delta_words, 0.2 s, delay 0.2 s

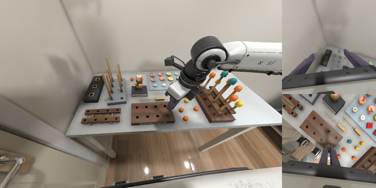R 136 356 247, -8 99 11, 80 0 60, 9. L -216 -24 441, -30 82 49, 85 0 52, 128. Camera 459, 0 74 68, 100 0 0

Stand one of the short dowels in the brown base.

R right 1 down 13 near 1 tipaway 0 close 9 L right 0
